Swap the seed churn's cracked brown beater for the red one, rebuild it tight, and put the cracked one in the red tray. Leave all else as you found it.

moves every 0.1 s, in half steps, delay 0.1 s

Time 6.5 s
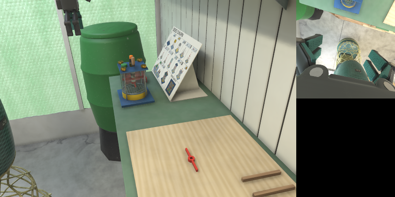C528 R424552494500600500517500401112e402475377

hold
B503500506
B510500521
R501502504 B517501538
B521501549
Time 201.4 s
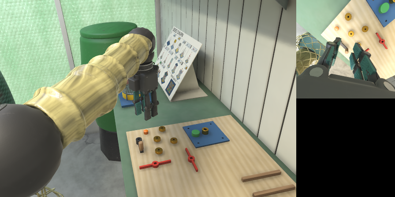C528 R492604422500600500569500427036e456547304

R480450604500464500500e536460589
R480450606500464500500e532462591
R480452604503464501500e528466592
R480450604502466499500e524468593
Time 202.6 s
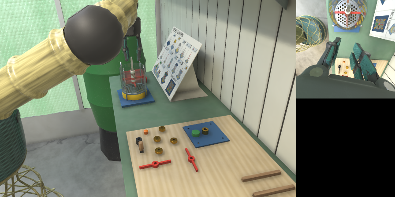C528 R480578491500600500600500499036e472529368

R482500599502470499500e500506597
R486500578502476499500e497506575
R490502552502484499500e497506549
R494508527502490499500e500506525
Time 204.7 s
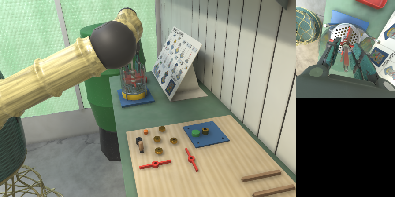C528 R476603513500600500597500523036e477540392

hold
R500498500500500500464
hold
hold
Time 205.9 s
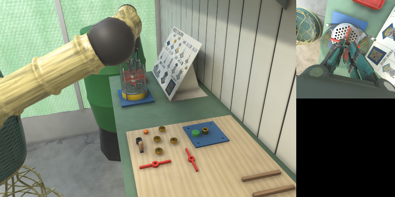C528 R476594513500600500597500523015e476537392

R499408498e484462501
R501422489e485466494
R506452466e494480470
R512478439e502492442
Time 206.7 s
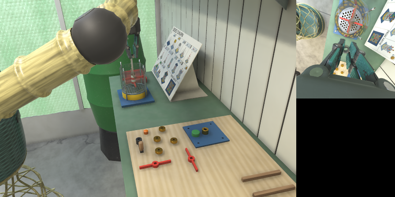C528 R480578492501600501597499523015e474531374

R521522390e498524393
R521530390e495530396
R519536393e490530398
R520540394e486534401
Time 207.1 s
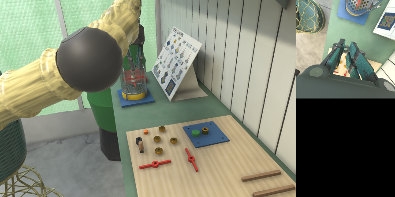C528 R484583468500600501597499523015e473536351

R518540395e483536403
R518540395e479538404
R520540394e475540405
R520540396e469538407
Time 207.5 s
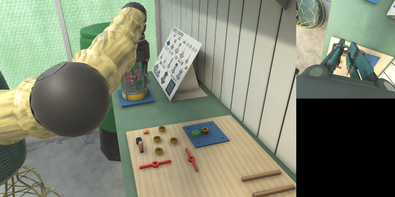C528 R489593442500600500597500523015e467546323

R520540396e465540408
R519540397e462544411
R518540395e457542413
R518540395e453542416
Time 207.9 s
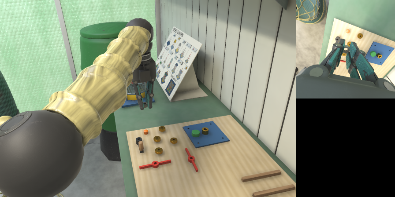C528 R492601422500600501597500523015e461553309

R519540397e450542420
R519540397e448542425
R519540397e445542428
R519540397e445540434
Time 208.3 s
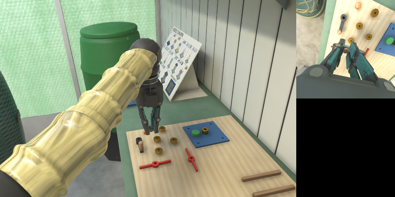C528 R496609399500600501597500523015e450562291

R519542399e444540439
R517546406
R511562431
R507572458
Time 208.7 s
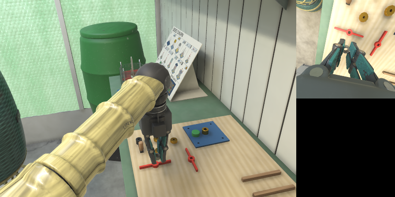C528 R500619378500600501597500523015e438571277

R503564482
R501548496
R499530503
R499518503
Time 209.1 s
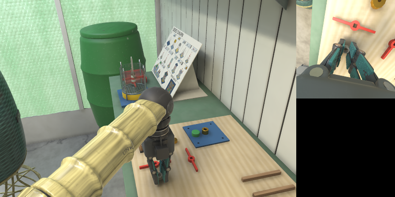C528 R501632374500600500597500523015e434575274

hold
hold
hold
R501500502500500500520
hold
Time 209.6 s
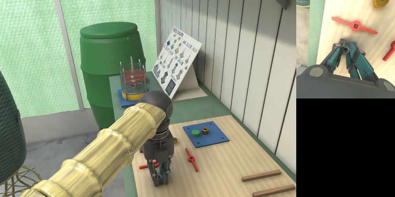C528 R501634374500600500597500523015e434575274

hold
hold
R498496501
R498480501
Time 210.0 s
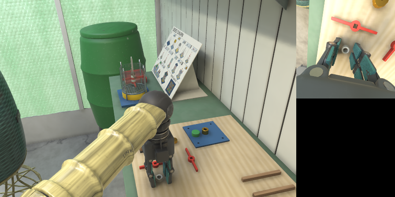C528 R501634375500600500597500523035e434575274

R499460503
R498434513e509488510
R495418529
R488424559
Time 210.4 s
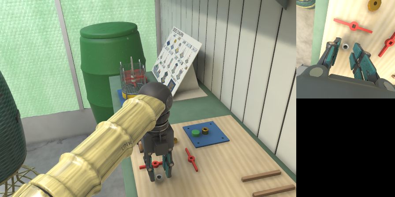C528 R501626375500600500597500523035e435574274

R483438588
R480450606e561458564
R481456607e561460568
R480458606e558458574
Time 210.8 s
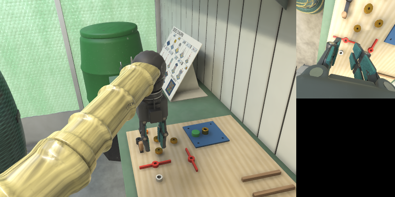C528 R497611395500600500597500523035e448563288

R479456608e555456577
R478454611e552454580
R479456610e549456585
R481456607e546458588
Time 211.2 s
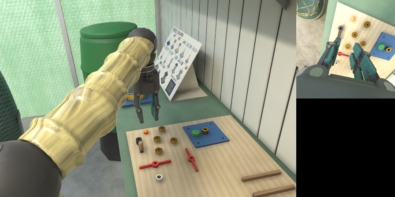C528 R494602415500600500597500523035e457556301

R481456607e542460589
R479456608e537458593
R479458608e531458595
R479456608e526456597
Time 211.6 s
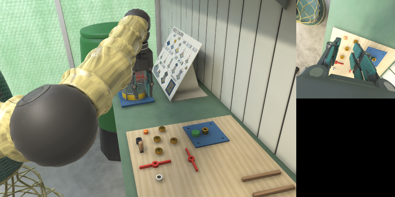C528 R490593438500600500597500523035e466546321

R479456608e522460598
R479458608e519464601
R479462608e515466602
R479468610e511468604
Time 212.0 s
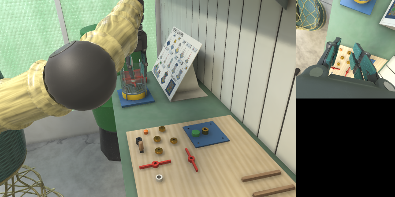C528 R485584462500600499597500523035e472538343

R478474613e508474607
R477484615e507482609
R479492614e502486609
R480498612e500490608
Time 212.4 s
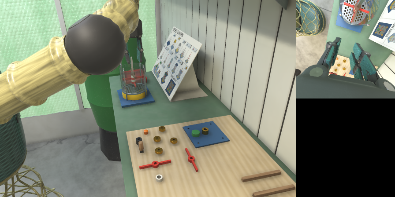C528 R481578486500600499597500523035e474532366

R480500606e495494601
R482502586e493496582
R487502561e494500559
R494506534
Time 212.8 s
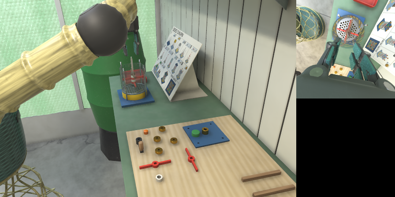C528 R477578508500600499597500523035e473530388

R501508515
R501506504
hold
hold
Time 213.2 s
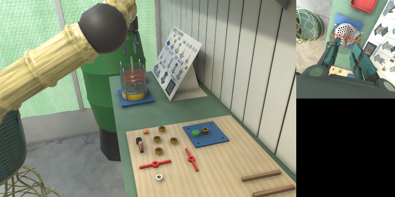C528 R476579513500600500597500523035e473530393

hold
R500516500
R500536500
R500556500e512524498
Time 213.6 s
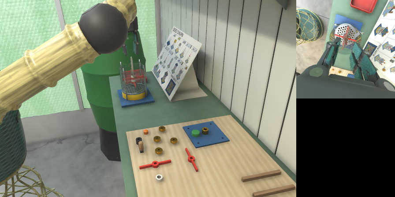C528 R476580513500600500597500523035e473531392

R500564500e515532495
R500570500e515534499
R500570500e513532500
R500560500e511526501
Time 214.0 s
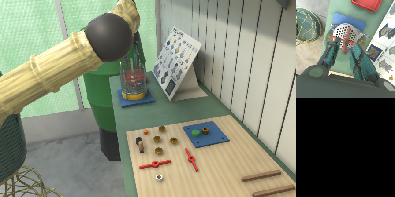C528 R476594513500600500597500523035e476537392

R500548500e509522497
R498530501
R498518501
R500508500
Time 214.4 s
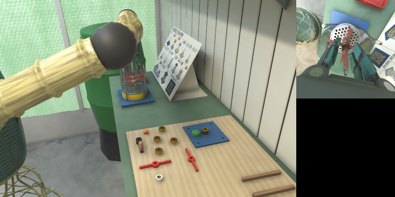C528 R476605513500600500597500523035e478541392

hold
hold
R500500500500500500465
hold
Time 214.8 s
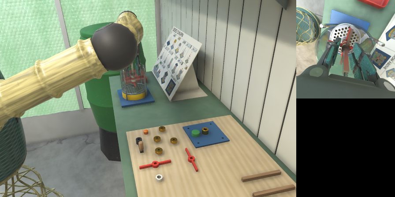C528 R476605513500600500597500523035e478542392

hold
hold
hold
hold
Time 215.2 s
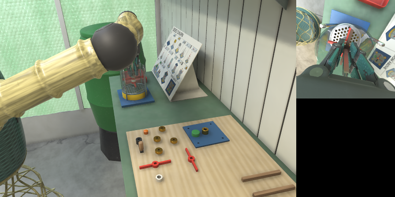C528 R476606513500600500597500523017e478542392

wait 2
R498480501
R498456501
R497422499e487468500
R498400501e484462501
